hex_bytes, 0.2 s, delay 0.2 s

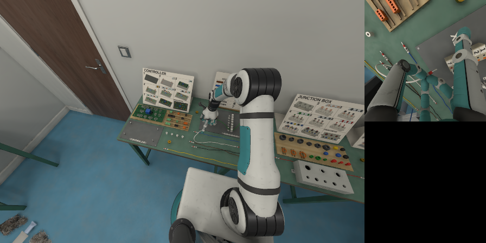R 186 814 528, -5 100 -8, 99 3 -16, 4, tips 0 -9 132, 98 -32 142, 6 8 133, -7 9 133, -93 -30 143. Base. Camera 1760, 0 83 55, 100 0 0

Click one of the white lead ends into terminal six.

84888694E8137F18E4FFF800800800800800800800800800800800800800800800800800800
